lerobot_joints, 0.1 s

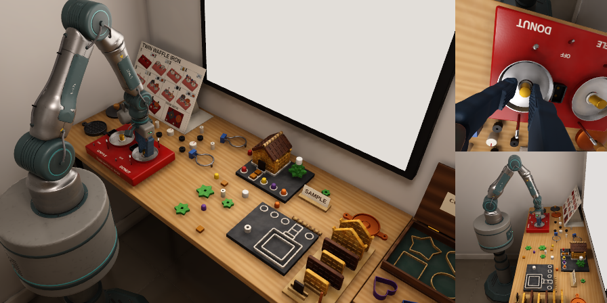R joints -18 34 128 12 17 5, 425 143 71, 0 6 -100, -3 100 6, 26. Torso joints 271. Base. Camera -215 -1058 1139, 52 57 -63, 74 -67 0
{"j1.pos": -17.8, "j2.pos": 33.5, "j3.pos": 128.2, "j4.pos": 12.0, "j5.pos": 17.5, "j6.pos": 4.8, "grip.pos": 29, "t1.pos": 270.7, "forward.pos": 0.0, "left.pos": 0.0, "turn_left.pos": 0.0}

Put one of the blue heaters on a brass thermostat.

{"j1.pos": -17.7, "j2.pos": 30.8, "j3.pos": 128.1, "j4.pos": 10.3, "j5.pos": 20.2, "j6.pos": 7.7, "grip.pos": 29, "t1.pos": 270.7, "forward.pos": 0.0, "left.pos": 0.0, "turn_left.pos": 0.0}
